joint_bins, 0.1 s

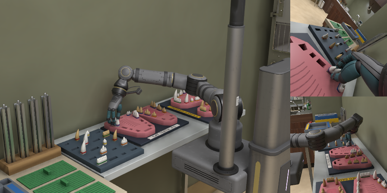R joints 31 90 97 77 -59 78 -61, 501 190 855, 0 1 -100, -26 97 1, 12, tips 14 25 105, 18 49 106, 3 50 105. Torso joints 474. Base. Camera -822 1307 1605, 67 -66 -34, -70 -71 0

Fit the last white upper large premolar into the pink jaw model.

128 128 128 128 128 128 128 0 128 128 128 128 128 128 128 128 128 128 128 128 128
